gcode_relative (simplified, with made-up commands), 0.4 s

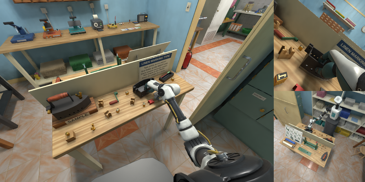R 580 -304 58, 39 15 -91, 85 32 42, 0, tips 16 42 124, 25 56 126, 9 56 126, -10 42 57, -22 41 51. Base. Head -20 43. Camera 88 -34 617, 66 -25 -71, -34 -94 1

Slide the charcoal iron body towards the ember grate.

G91 G1 X-13.4 Y5.9 Z0.2 A-0.1 B-0.4 C-1.7 S0.0
M100 (little) -0.5 1.3 -1.0
